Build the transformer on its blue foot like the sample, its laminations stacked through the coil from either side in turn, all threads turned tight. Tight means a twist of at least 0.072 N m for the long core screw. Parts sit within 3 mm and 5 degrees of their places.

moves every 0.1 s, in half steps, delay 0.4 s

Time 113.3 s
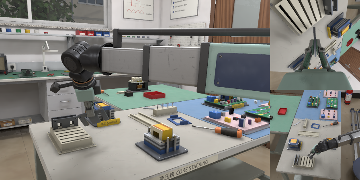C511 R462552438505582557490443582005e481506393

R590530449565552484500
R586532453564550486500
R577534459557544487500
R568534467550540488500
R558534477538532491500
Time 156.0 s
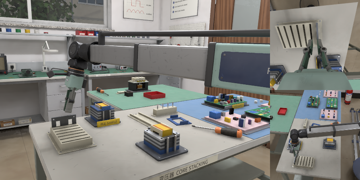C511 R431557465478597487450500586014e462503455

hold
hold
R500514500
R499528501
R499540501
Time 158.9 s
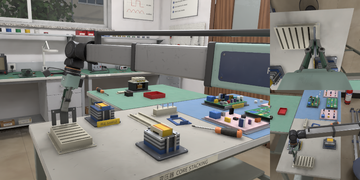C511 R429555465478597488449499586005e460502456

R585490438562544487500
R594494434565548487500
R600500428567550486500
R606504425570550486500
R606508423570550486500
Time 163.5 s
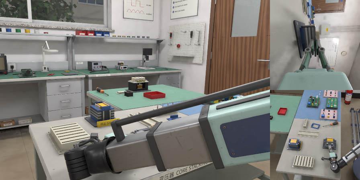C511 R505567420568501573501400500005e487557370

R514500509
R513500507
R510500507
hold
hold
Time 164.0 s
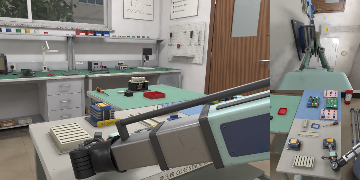C511 R507567422568501573501400500005e490557371

hold
R500500500500500500510
R500500500500500500507
hold
hold
hold
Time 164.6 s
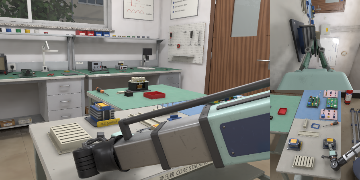C511 R509567423568500573500400500005e491557372

hold
R487500493
R478498485
R475492485
R483484491
R499486501
R511490509
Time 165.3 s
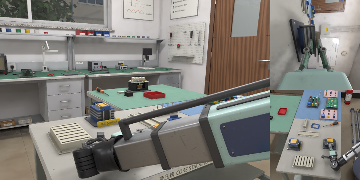C511 R509567423568500573500400500013e491557372

R521496513
R524498516
R521500513
R515500510
hold
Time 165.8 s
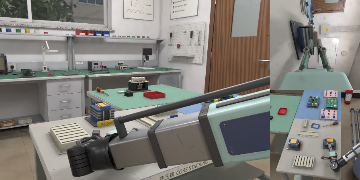C511 R506565421568500573500400500013e489556371

hold
hold
hold
hold
hold
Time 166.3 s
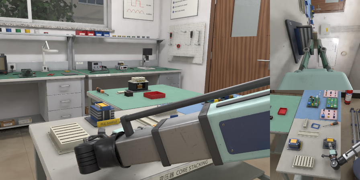C511 R510565424568500573500400500013e492555373

hold
R486492491
R472482485499500501500
R462468484497502506500
R465458492493504510500
R479446512487506518500
R497440537480508528540
R520438567474510539540
R539440590468514548540
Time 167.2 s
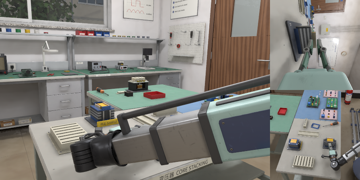C511 R507563422569501573501400501013e489553372

R558450611465514553540
R567462624464514555540
R574478631464514555529
R578492636465514553500
R580506634467514552500
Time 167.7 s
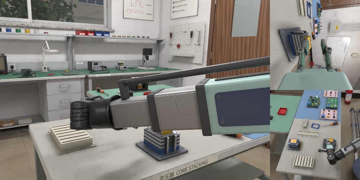C511 R507551430570525567522403514050e489532382

R581516633467514552500
R581528630467514552500
R581538630467516552500
R578548627467516552500
R576556624465516553500
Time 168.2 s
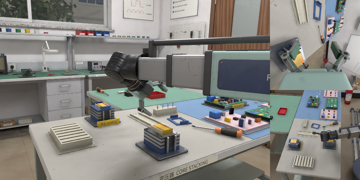C511 R522547456559565548558425531095e507510412

R573566619465514553500
R570572613465514553500
R561572600469514549500
R551568584475512541500
R539558563481508529500
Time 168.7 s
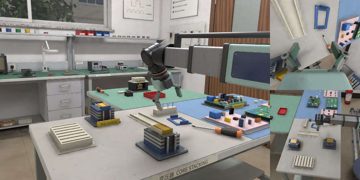C511 R538555482534591524583459538095e531504446

R529546544488504520500
R517528526
hold
hold
hold
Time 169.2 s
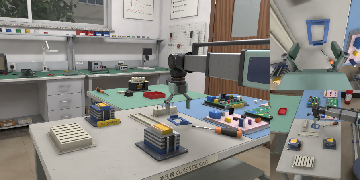C511 R550569501504600503594495534095e555511476

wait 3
R500520500
R499538501
R499552501
R499550501
R500534500
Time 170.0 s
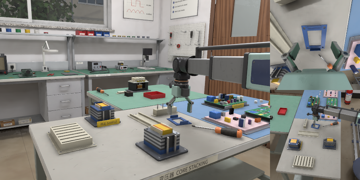C511 R552572504500600500594500534095e559514480

R500518500
hold
hold
R500500500500500500474
hold
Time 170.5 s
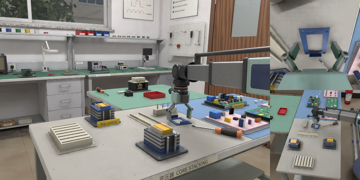C511 R552580504500600500594500534095e559521480

hold
hold
hold
R500502500
hold
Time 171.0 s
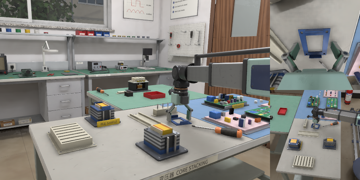C511 R552581504500600500594500534090e559522480

hold
R499484499
R497464494
R489440474500498500500
R480426447500496500500
R466422413500492500500
R457422386500490500500
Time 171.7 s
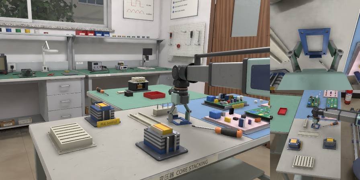C511 R552580504500600500594500534079e559522480

R447428365500488500500
R443434355500488500500
R440444349497488500500
R439450348499488501500
R438460346497488500500
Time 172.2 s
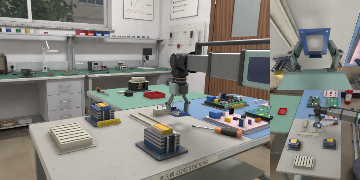C511 R546566490500600500593500538079e555510469

R439466345500488500500
R440478346500488500500
R442490353500488500500
R451506375499488501500
R462520403
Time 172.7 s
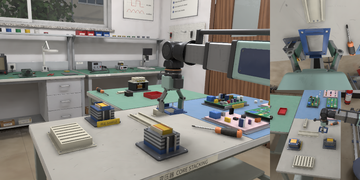C511 R534555460500600500589500545079e546501441

R477534439499494501500
R486538469
R493530487
hold
hold
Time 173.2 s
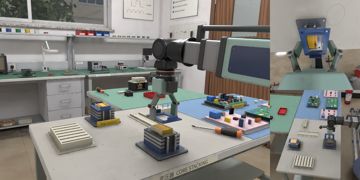C511 R523555434500600500585500552079e538500415

hold
hold
hold
hold
R500502500
R500504500
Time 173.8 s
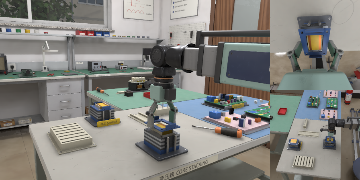C511 R522560432500600500585500553079e537504412

R500508500
R500510500
R500512500
R500514500
R500514500
R500514500
R500514500
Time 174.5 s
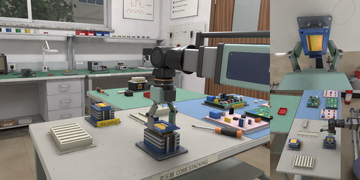C511 R522561432500600500585500553079e537505412

R500512500
hold
hold
hold
R500500500500500500513
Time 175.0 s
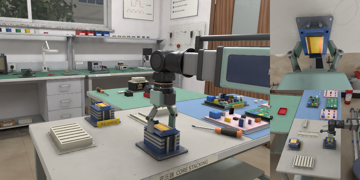C511 R522564432500600500585500553079e537507412

hold
hold
hold
R500502500
R500514500
R500526500
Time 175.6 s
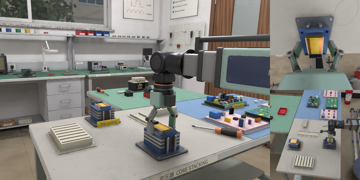C511 R522565432500600500585500553087e537508412

R500540500
R500546500
R501546499
R500542497
R501530499
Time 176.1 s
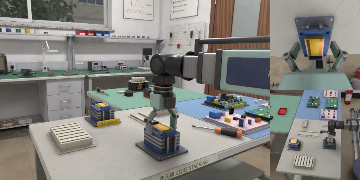C511 R522567432500600500585500553092e537509412

hold
R500506500
R500500500500500500460
R500500500500500500460
R500500500500500500460
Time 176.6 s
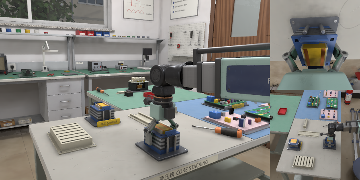C511 R522576432500600500585500553092e537516412

R499500501500500500460
R499500501500500500490
R499500501500500500490
R499500501500500500490
hold
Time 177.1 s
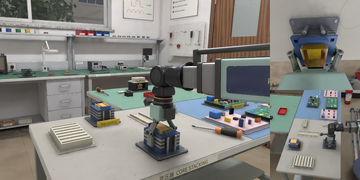C511 R522576432500600500585500553079e537517412

hold
hold
hold
hold
R499500501500500500511
hold
hold
R500500500
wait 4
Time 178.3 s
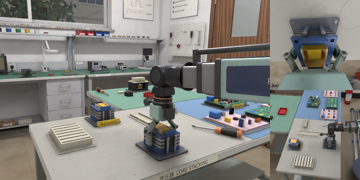C511 R522576432500600500585500553090e537517412

R500482500
R500460500
R500440500
R500432500
R500432508
R501434521
R502434554
R504436588500500500460
